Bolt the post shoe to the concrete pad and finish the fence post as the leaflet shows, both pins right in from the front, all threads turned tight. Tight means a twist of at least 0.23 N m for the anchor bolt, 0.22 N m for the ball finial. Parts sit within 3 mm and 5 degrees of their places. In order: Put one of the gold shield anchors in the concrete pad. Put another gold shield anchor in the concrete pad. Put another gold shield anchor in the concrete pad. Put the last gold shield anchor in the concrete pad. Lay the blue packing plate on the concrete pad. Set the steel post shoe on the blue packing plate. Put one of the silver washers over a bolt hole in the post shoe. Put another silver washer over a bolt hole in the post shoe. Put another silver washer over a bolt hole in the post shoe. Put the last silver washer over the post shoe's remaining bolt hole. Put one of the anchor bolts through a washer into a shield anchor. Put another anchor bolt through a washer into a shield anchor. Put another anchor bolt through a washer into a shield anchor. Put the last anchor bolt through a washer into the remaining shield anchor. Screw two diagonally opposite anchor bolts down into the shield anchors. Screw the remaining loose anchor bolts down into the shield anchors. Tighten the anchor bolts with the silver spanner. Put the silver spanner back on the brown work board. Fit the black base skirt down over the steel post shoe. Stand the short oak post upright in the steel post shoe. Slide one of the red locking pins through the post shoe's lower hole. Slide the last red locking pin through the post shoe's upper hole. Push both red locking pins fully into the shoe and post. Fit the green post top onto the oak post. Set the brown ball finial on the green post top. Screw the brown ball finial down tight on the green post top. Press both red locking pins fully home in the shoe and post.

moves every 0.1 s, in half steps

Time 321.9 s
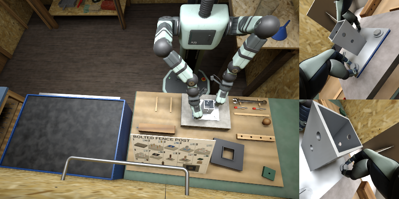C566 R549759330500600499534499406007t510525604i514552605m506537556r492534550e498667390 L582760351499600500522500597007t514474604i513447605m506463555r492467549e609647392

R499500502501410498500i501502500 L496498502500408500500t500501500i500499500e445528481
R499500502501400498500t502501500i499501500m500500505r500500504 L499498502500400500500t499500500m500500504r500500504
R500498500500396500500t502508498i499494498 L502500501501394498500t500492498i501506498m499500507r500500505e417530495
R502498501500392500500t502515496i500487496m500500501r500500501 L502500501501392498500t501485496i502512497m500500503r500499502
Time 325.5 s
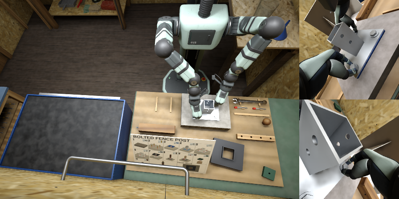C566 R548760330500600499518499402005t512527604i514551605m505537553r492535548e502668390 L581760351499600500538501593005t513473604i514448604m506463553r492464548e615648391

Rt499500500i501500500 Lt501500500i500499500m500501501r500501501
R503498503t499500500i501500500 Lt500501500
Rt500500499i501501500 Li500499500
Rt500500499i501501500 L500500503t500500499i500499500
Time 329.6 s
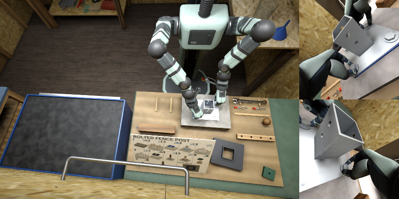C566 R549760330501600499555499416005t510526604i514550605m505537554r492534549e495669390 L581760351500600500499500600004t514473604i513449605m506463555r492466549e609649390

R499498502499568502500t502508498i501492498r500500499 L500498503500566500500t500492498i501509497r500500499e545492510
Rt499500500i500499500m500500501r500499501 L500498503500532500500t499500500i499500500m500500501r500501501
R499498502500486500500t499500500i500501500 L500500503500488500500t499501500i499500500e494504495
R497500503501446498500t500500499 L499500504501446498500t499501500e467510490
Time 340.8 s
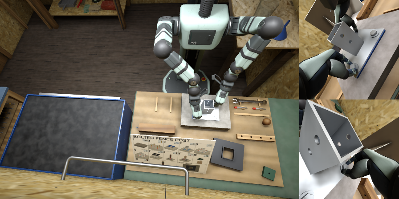C566 R549760330500600499520499402006t511526605i513552605m505536555r492534549e500669389 L581760351499600499536501593005t514473604i513447606m506464558r492466552e614648391

R502500501500456500500 L500500500501454498500t500502500i500500499e475508492
R499500502500426500500i500501500 L499500502501424498500i500500499e455520485
R497500503501410498500t501500500i500502500 L497498503500410500500t500501500i500499500e432526484
R499498502501400498500t501501500m500500504r500500504 L499498502500402500500t499500500m500500504r500500503
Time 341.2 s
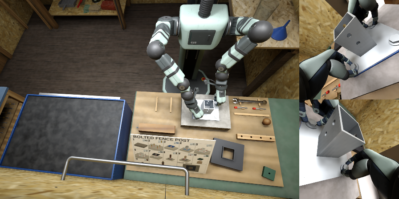C566 R549760330500600499563499422008t512524605i513554605m505536555r492534550e492671390 L582760351499600500489500599008t513476604i513446605m506464558r492466553e605651389

R499498502500394500500i500497501m500500507r500500505 L500498500500394500500t500493498i501505499m500500503r500500502
R500498500500394500500 L499500502500392497500t501486496i502511497m500499500r500499499
R502500501501424498500i500495500 L500500503500424497500t501482494i502515495m500500497r500500497
Rt500506498i500495498 L502498501500470500500
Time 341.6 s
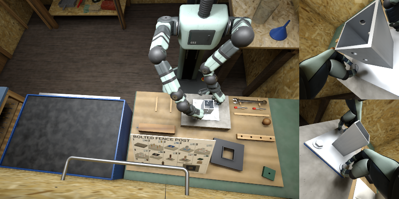C566 R548760330501600499599499483007t513524605i513552606m505536562r492534555e494677387 L581760351500600500426500568005t511473604i514449604m506463560r492466553e589656389

R502500504500528500500t501513497i502490496m500500498r500500498 L503498503500526500500t504484495m500500497r500500498
R502498504499578502500t501518494i503485494m500500497 L503498503500576500500r500500498e543480500
R502498504499600502500t502518494r500500498 L503498503500600500500m500500497r500500498
R502498504500604500500i502484494m500500497r500500498e503478508 L502500501499604502500
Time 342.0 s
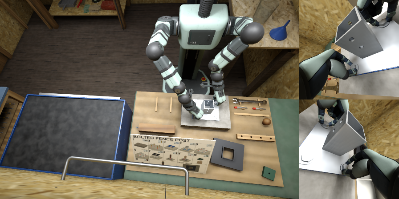C566 R548760330500600499575499434004t510527604i514551605m505536559r492534553e491672390 L581760351500600501473499596004t513473604i513449604m506463556r492466550e598652389

R502498501500600500500t505517495r500500498 L502500501499598502500m500500498r500499498e585480505
R502498501499592502500m500500497r500500498 L502500501499592502500e566478515
R499498502499582502500 L500498503499582502500t500485495m500499498r500499498e552486510
R502498501497548500500t505517494m500500497r500500498 L500498500499548502500
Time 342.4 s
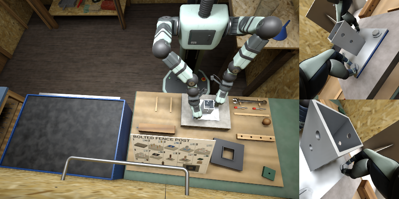C566 R549760330500600499521499402004t512527605i513551605m505537556r492534550e499669389 L581760351499600499535501594004t514472604i513448605m506463554r492465548e613648391

R502498501 L500498500500516500500
R499498502500504500500 Lr499499499
Rm500501498r500501498
R502498501500500500500 Lt499491497i502509497
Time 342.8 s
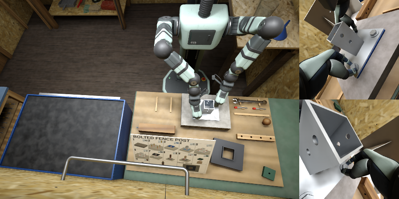C566 R548760330500600499518499402005t513527605i513551605m506537553r492535548e501669389 L581760351499600500538501593005t514472604i513448605m506462553r491464547e615648391

Rt502513496i502489496m500500499r500500499 Lt499495499i501504499
Rt501504499i501497499m500499501r500499501 Lt500498500i500501500
R502498501500490500500t500499500i500501500 L500500503500490500500t500499500i499500500
R503498503500458500500 L500500503500458500500t500500499i500499500e471506494
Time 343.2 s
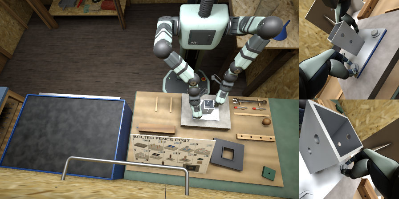C566 R549760330500600499521499402006t512525605i513552605m506537554r492534549e500669389 L581760351499600500535501594007t514474605i513447605m506462553r491464547e613648391

R500500503501428498500i500501500 L500500503501430498500e459518486
R497500503501414498500t501500500i500501500 L497500503501414498500t500501500i500499500e439526482
R496500502500402500500t500497500i500503500 L497500500500402500500t500502500
R499500502500396500500t500508498i501494498m500500508r500500506 L499498502498394499500t500497500i500502500m499501509r501502509
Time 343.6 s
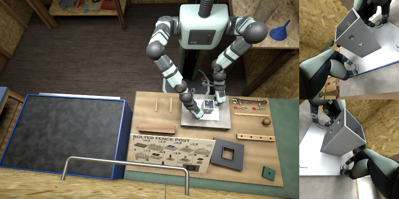C566 R549760330500600499581500441010t514523605i513554605m506536554r492534549e491671390 L581760351499600500464499593010t513477604i513445605m506462553r491464547e600652389

R500498500501394498500t500515496i502487496m500500506r500500504 L499498502500392497500t501491498i501507498m500501507r501502507
R502498501501418498500t501520493i502483494m500501501r500501500 L500500503500416500500t501487497i502511497m500500502r500500502
R502498501500462500500t501518494m500500497r500500498 L503500503500460500500t501486496i502512496m500500497r500500498
R502498501500516500500t500517494i503484494r500500498 L503498503500516500500t503485495i502512496r500500498e510500498
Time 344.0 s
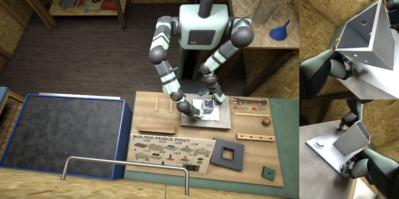C566 R548760330501600499599499483004t515527604i513551605m506536557r492534551e494677387 L581760351499600500426500567005t512474604i514449604m505463557r492466551e589656389

R503498503500568500500m500500497r500500498 L503500503500568500500t503484495i501512496m500500497r500500498
R503498503499598502500r500500498e477474514 L503500503500598500500t503486495i501510496r500500498
R502500501499604502500m500500498r500500498 L503500503500604500500t502488496i501509497m500500498r500500498
R502500501499602502500m500501498r500501498 L503500503500602500500t501486495i502512496m500499498r500499498e588478502
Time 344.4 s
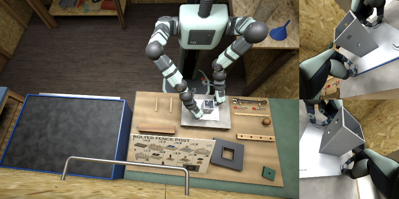C566 R549760330501600500563499423004t512527604i515551605m506537554r492534549e491672390 L581761351500600500488500599004t514472604i513448605m506463554r492466549e601652389

R502498501499594502500 L503500500499594502500i502514495e575478512
R500498500500584500500t503514496i501488496 L502500501499584502500t500489496i502511496e559486511
R500498500500554500500t501505499i500495499m500499500 L502498501499554502500t500496499i501504499m500501500e536494504
R499498502499514502500t501500500i500501500m500499501r500499501 L502498501500516500500t499500500i500499500m500501501r500501501
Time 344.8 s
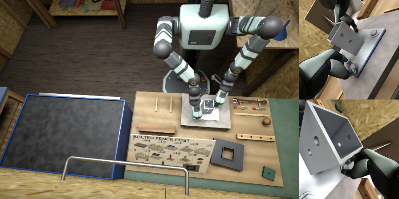C566 R549760330500600499519499402006t511525605i514551605m506537553r492535547e500669389 L581760351499600499536501593005t516473604i513447605m506463553r492465548e613648391

R499500502500470500500t501500500 L500500500501470498500t499501500e487506494
R497500503501434498500t501500500 L499500502501434498500t499501500i500499500e466516487
R497500503500414500500i500501500 L496498502500414500500e445524481
R499500502500404500500t500498499i500502500 L497498500500404500500t500501500
